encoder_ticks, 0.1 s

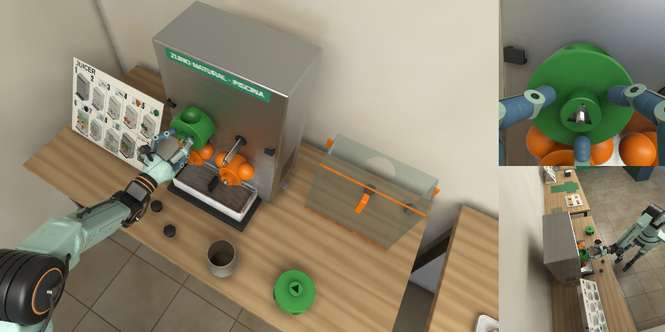R joints 3 33 97 27 -55 94, 723 -133 309, 91 -42 2, -39 -86 -34, 60, tips 0 -37 146, 32 18 146, -36 21 147. Torso joints 198. Base. Camera 162 -371 1095, 53 4 -84, 10 -99 2
2084,2425,3155,2351,1423,3115,60,0,-37,146,32,18,146,-36,21,147,198,0,0,2048

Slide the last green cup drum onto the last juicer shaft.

2082,2421,3163,2351,1418,3116,58,0,-38,146,33,18,146,-33,19,147,198,0,0,2048
